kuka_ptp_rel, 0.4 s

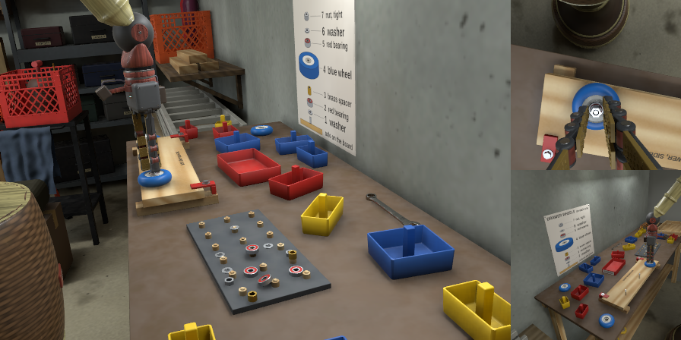R joints -9 -6 35 114 0 36 4, 430 67 91, 0 0 -100, -10 99 0, 20. Torso joints 210. Base. Camera 274 -959 387, 35 88 -31, 92 -39 -7

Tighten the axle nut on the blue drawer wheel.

PTP_REL {A1 0.08, A2 0.18, A3 -0.07, A4 -0.06, A5 0.12, A6 -0.01, A7 -46.36}
